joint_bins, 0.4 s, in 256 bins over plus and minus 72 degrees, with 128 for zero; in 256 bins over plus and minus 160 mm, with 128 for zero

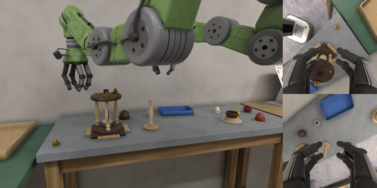R joints 0 2 97 16 116 152 -100, 543 -194 262, 0 0 -100, -80 -60 0, 37, tips 18 -27 147, 18 26 147, -18 26 147, -18 -26 147. L joints 2 20 55 42 74 -164 -84, 600 213 221, 0 0 -100, 92 40 0, 34, tips 18 25 146, 18 -25 147, -18 -25 147, -18 25 146. Torso joints 820. Base. Camera -131 440 334, 79 -58 -20, -60 -80 -1

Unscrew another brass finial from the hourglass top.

128 128 128 128 128 128 128 75 128 128 128 128 128 128 128 128 128 128 128 128 115 114 146 124 130 126 113 68 128 128 128 128 128 128 128 128 128 128 128 128 128 128 128 128
